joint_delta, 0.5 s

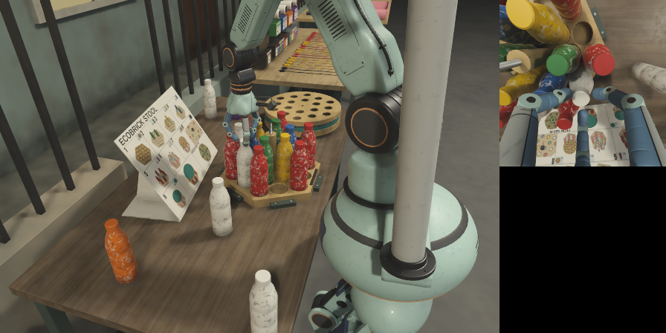R joints 28 23 118 5 33 -93, 367 -205 199, 0 -1 -100, 49 87 0, 36, tips 0 -26 146, 22 13 145, -23 13 146. Torso joints 298. Base. Camera 2 716 724, 30 -79 -54, -94 -33 -4

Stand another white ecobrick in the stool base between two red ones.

R367425565477508651513t500494501i507503501m494503501 B500500500
